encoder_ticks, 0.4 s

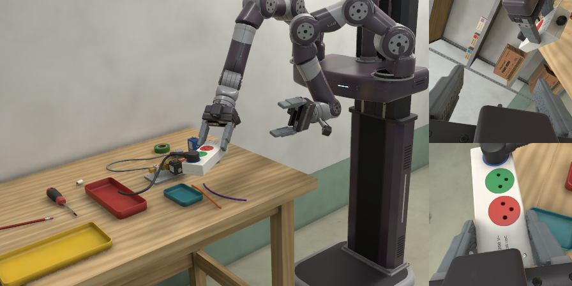R joints -13 49 19 82 -40 -21 25, 635 -4 180, 63 39 -67, 53 -85 0, 64. L joints -40 49 47 108 46 -112 -55, 435 69 228, 100 4 8, 9 -30 -95, 90. Torso joints 796. Base. Camera 1371 1134 699, -51 -78 -35, -82 57 -7
1898,2605,2269,2981,1596,1806,2329,64,1597,2606,2585,3273,2570,772,1419,90,796,0,0,2048

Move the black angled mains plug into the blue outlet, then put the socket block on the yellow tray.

1897,2606,2271,2978,1603,1804,2324,53,1602,2608,2586,3272,2566,769,1421,90,796,17,53,2023
